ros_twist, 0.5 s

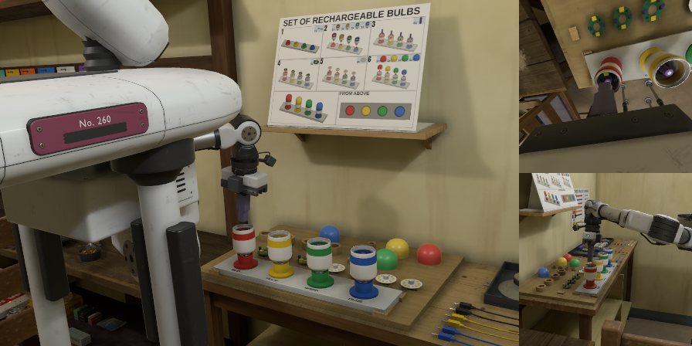R 665 161 964, 1 13 -99, 0 -99 -13, 0. Base. Camera -325 -634 1378, 78 58 -23, 58 -81 -6

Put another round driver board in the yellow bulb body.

twist: {linear: {x: 0.148, y: 0.024, z: -0.075}, angular: {x: -0.15, y: 0.02, z: 0.00}}
gripper: {position: 0.002}
cmd_vel: {linear: {x: 0.000, y: 0.000}, angular: {z: 0.000}}
